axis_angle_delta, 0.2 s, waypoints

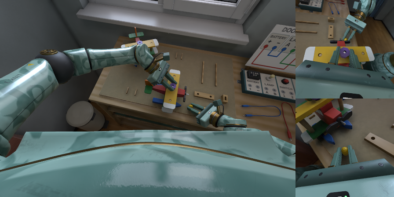R 322 -232 827, 63 53 -57, 65 -76 1, 20. L 392 -120 929, -37 -73 -57, -89 46 0, 29. Base. Camera 104 0 1419, 41 0 -91, 0 -100 0

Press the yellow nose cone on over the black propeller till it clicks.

right position: 0.0 -0.1 0.6; rotation: 0.34 0.67 -0.66 1.5; gripper: 1.1
left position: 0.0 0.0 0.0; rotation: 0.94 -0.01 0.34 0.1; gripper: 1.9
base: 0.0 0.0 0.0
